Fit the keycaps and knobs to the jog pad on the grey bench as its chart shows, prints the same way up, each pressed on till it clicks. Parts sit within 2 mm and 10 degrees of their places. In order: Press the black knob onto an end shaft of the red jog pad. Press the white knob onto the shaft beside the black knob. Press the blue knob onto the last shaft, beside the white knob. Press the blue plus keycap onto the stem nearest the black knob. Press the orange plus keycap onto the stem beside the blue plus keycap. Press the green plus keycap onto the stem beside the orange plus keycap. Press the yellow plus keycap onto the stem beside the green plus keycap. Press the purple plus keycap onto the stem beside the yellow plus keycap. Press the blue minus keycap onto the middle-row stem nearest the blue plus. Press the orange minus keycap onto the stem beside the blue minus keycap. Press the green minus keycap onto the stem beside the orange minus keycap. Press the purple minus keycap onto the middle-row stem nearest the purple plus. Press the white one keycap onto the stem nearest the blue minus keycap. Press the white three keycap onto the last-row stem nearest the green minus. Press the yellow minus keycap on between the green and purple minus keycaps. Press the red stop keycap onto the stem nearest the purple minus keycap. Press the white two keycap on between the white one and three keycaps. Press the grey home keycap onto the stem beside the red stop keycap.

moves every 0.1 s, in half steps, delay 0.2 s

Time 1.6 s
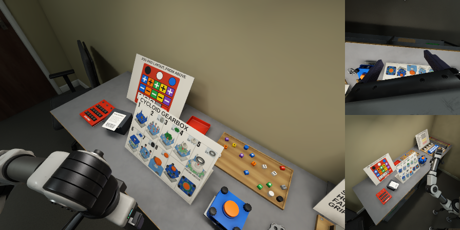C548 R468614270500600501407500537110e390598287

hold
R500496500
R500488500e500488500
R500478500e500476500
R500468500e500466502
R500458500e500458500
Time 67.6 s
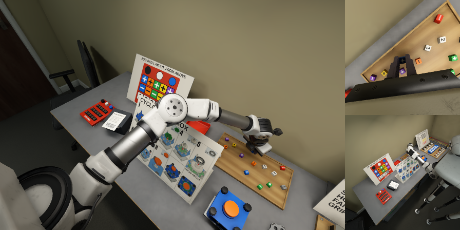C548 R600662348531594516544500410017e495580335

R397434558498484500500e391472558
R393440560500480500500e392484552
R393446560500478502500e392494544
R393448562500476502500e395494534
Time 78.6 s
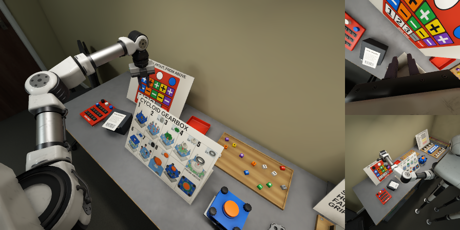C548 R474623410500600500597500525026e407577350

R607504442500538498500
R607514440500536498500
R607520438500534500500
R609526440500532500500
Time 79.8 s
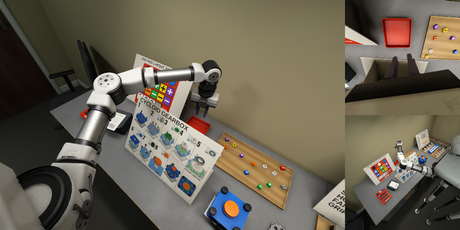C548 R543638372499600499591501460026e454584356

R609544444500512500500
R598544450500508500500
R582542456502504498500
R552538472502502498500
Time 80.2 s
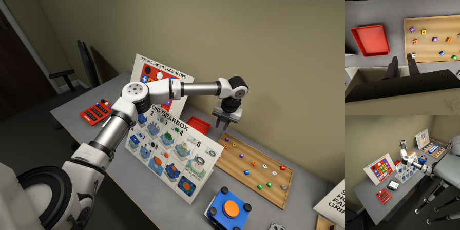C548 R566647361499600499588500452026e476590350

R527532486
R510524497
R504516500
R500508500
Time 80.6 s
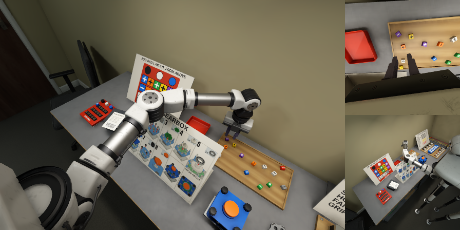C548 R574654356500600500587500451026e483594347

hold
hold
R500500502
hold
R500500500e500484498
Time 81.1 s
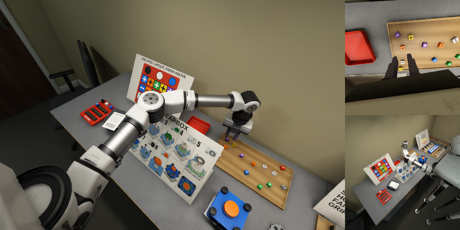C548 R574655357500600500587500451026e483594347

R500500498e502464494
Re507448489
Re509450487
Re509448483
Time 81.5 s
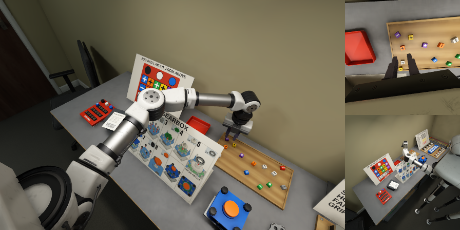C548 R574655356500600500587500451026e484588345

Re512452481
R500500500e509466485
hold
hold
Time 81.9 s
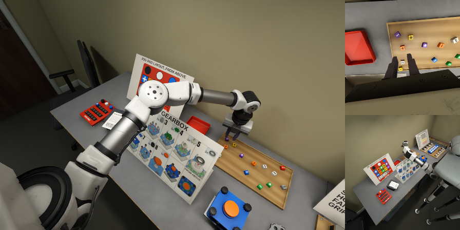C548 R574655357500600500587500451026e486579342

hold
R500520500
R500540498
R500556498
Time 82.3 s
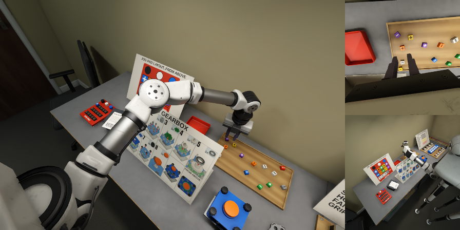C548 R574656357500600500587500451026e486579342

R502562498
R500562500500498500500
R500558500
R500546500
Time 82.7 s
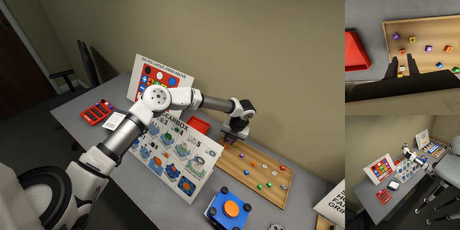C548 R574669356500600500588500452026e488585343

R500536498
R500522500
hold
R500502500
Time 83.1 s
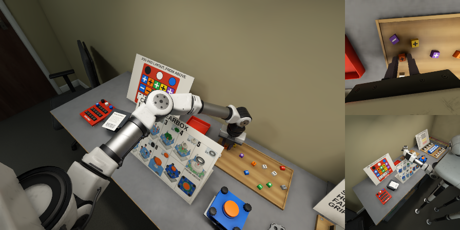C548 R574677356500600500588500452026e489590343

R500500500500500500484
hold
hold
hold
hold
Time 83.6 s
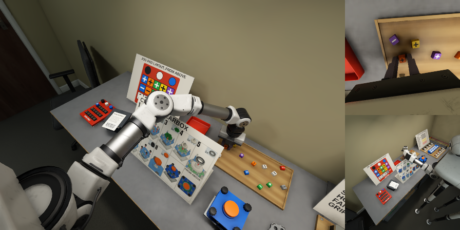C548 R574677356500600500588500452018e489590343

hold
R500476500
R496448504
R473420514500498500500
R448408524500496500500
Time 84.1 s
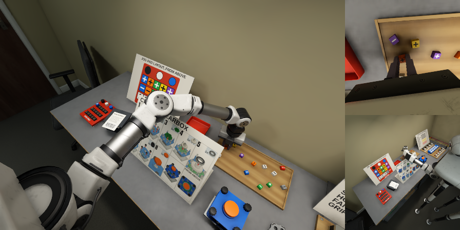C548 R574674356500600500588500452017e488587343

R425410538500494500500
R408422545498490500500
R400432550498486500500e399460528
R396440552498484502500e393486530
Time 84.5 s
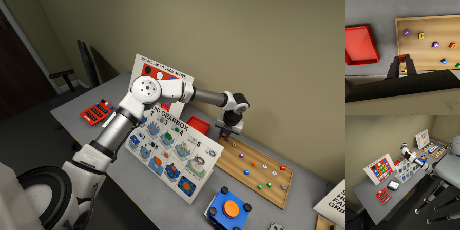C548 R562656362500600500589500455017e472573347

R393446554500482502500e391504529
R393452556500478502500e394506522
R393454556500476500500e398510516
R393456556500476500500
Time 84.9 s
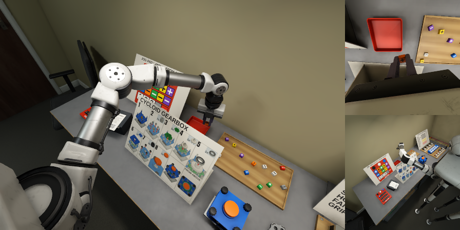C548 R540643373500600500594500466017e449572353

R395458558500474502500e412504501
R397460560498472502500e420506498
R397464560498470500500e426498492
R397464562500468500500
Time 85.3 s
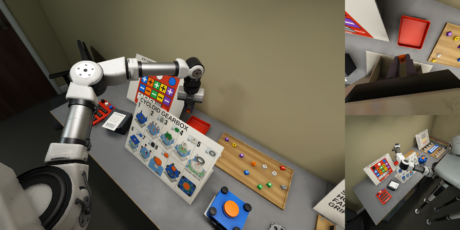C548 R518634385500600500599500484017e430573354

R399466560500466502500
R401470560500464502500
R401480560500462502500
R397488558500462500500
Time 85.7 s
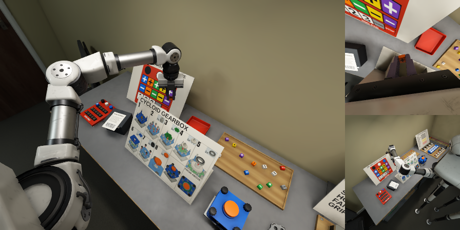C548 R496627398500600499600500508017e417569350

R394500552500462500500
R390512547500462500500
R388522541500464502500
R387530535500468502500
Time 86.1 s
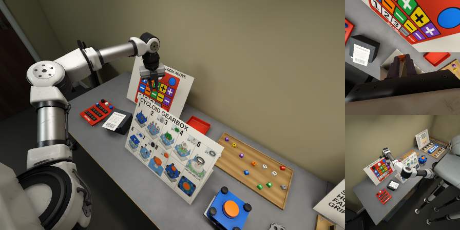C548 R474625410500600500593500536017e407570347

R385536529500472500500
R384540527502472500500
R384542523502474500500
R384546521500478500500
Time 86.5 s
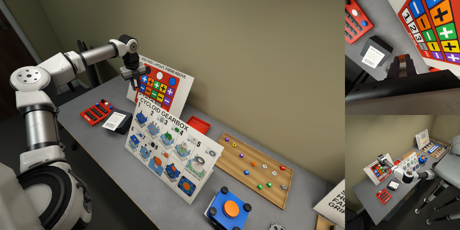C548 R450632417500600500583500556017e396573343

R382550519500480500500
R382554517500482502500
R384554517500486502500
R388558515500488500500
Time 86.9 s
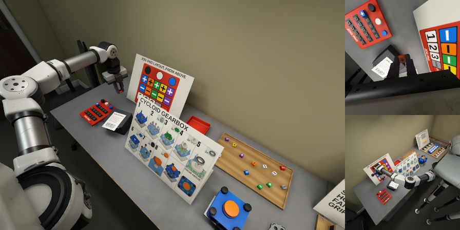C548 R425642422500600500572500569017e387579339

R395558512500490500500
R405556511502492500500
R423554508502494502500
R441552505
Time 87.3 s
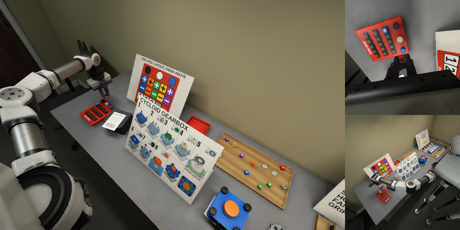C548 R402654425500600499566500575017e381587337

R463546505
R482538503500500500500
R496526502
R500516500
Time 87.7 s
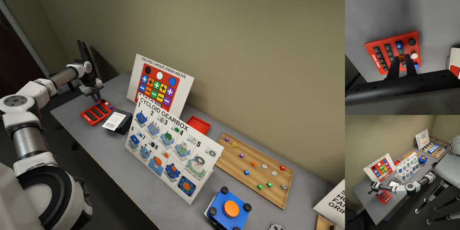C548 R391664426500600500565500576017e380593337

R500508500
hold
hold
hold
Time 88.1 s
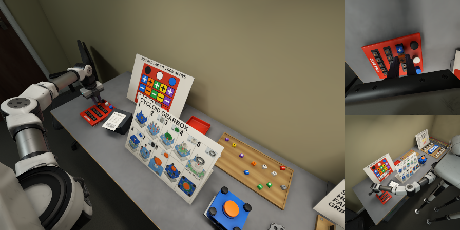C548 R391667426500600500565500576017e380594337

hold
R500508496
R500516494
R498518496
R498514498
R500516500
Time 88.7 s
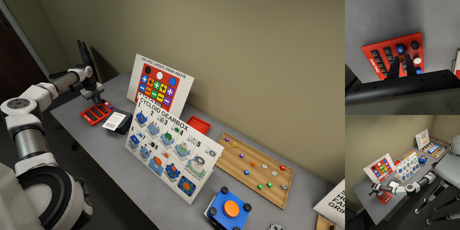C548 R391669426500600500565500576017e380595337

R500518500
R500520500
R500522500
hold
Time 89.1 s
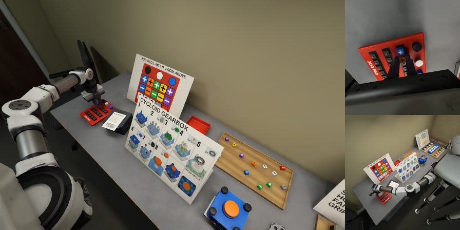C548 R390672425500600500565500576017e380596337

hold
R500508500
R500496500
R500492500
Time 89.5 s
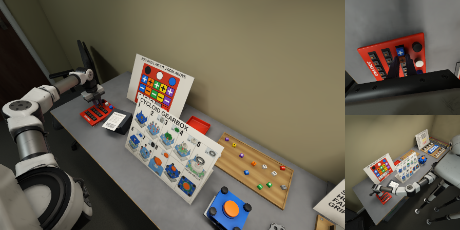C548 R390672426500600500565500576017e380596337

hold
hold
hold
hold
R500496500
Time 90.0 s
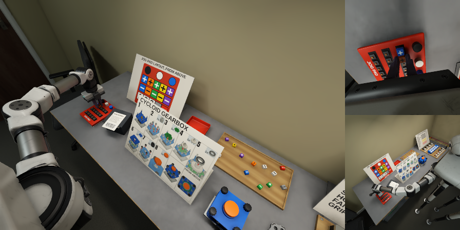C548 R390672426500600500565500576017e380596337

R500498500500500500510
R500498500500500500508
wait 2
R500496498
R502474498
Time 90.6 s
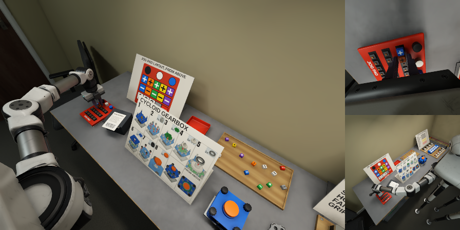C548 R390672426500600500565500576027e380596337

R508444499
R535420495500502500500
R563408487500508500500
R590412483500514500500
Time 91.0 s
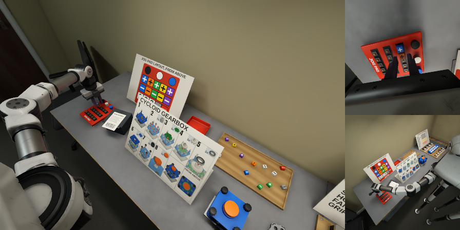C548 R392664425500600500565500576025e380590336

R602422480500518500500
R612432479498522498500
R614438479498524500500
R616444479500526500500
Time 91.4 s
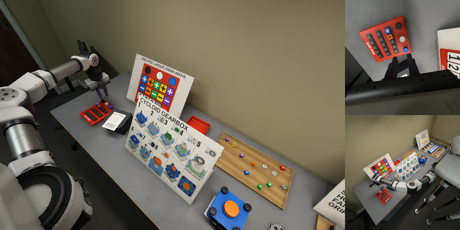C548 R411646421500600500572500569025e382579336

R616448477500528498500
R616454477500530498500
R618458477498532500500
R620462477498532500500
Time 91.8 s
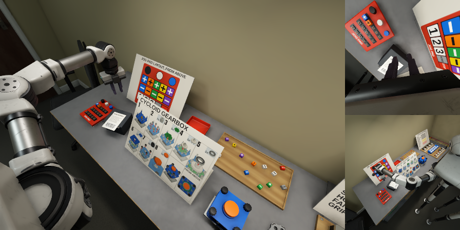C548 R435635417500600500585500553025e390572339

R622466476500532500500
R620472473500532500500
R621478471500534500500
R621486467500534498500
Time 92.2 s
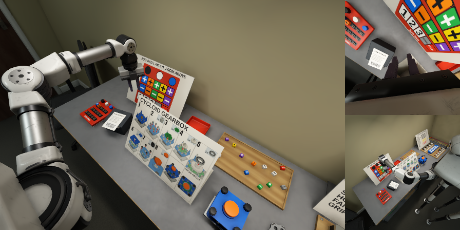C548 R461627411499600500595501532025e402569344

R621490463500534498500
R618496457500534500500
R614502451500534500500
R611510443500534500500
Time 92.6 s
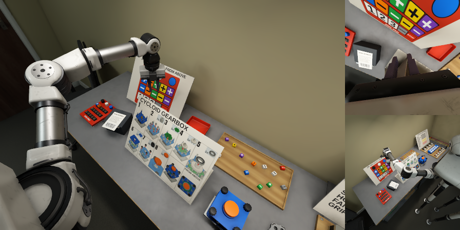C548 R487624404500600500600500508025e416568349

R607514436500536498500
R602518428500534498500
R597522421500532500500
R593528417500530500500
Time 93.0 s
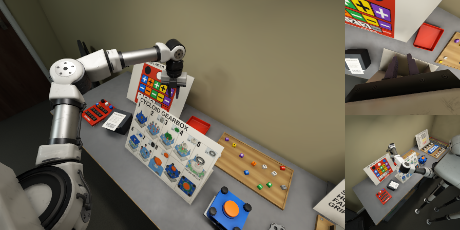C548 R510626391500600500598500482025e429569352

R591530413500528500500
R591532411500524498500
R591534409500520498500e572522504
R591536411498516500500
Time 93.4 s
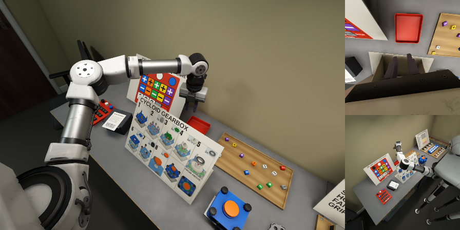C548 R529632373499600500592501461025e443572354

R593534411498512500500
R597534415500508500500
R599534420
R594532431
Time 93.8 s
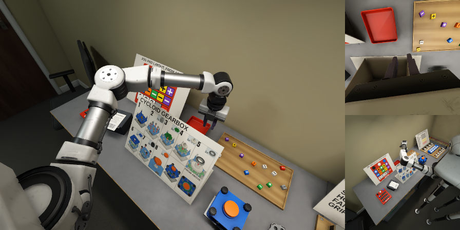C548 R549639354500600499587500451025e461576352

R585526445
R563518463
R544512475
R527508486
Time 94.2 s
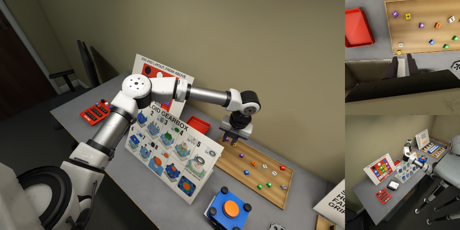C548 R568645341499600500587500451025e479580347

R517504493
R506502496
hold
hold
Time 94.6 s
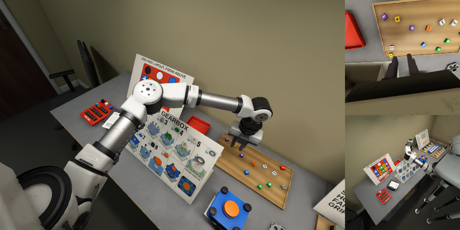C548 R573647338500600500587500451025e483582345

hold
hold
B500494500
B502485500
B503478500
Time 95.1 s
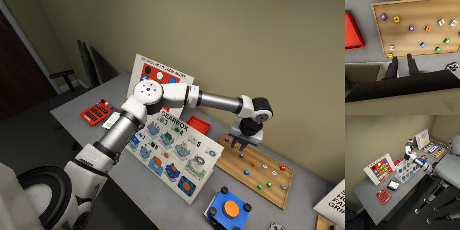C548 R573647338500600500587500451025e483582344

B503477500
B502483500
R498498502
hold
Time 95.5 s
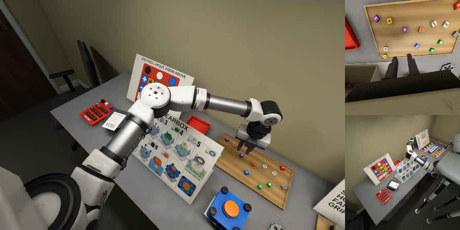C548 R581647333500600500587500450025e490582340

hold
hold
hold
hold
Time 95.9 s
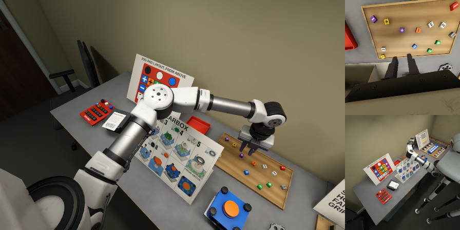C548 R581647333500600500587500451025e490582340

hold
R521498484500502500500
R549496466500506500500
R576496448500520500500
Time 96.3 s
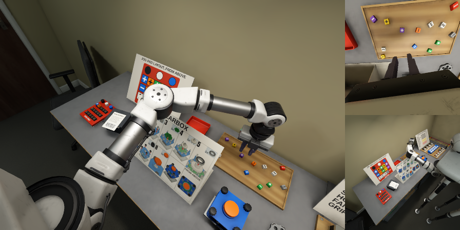C548 R581647333500600500587500451025e492582339

R593502439500532500500
R596512431500544500500
R588526431500550500500
R569546439500548498500
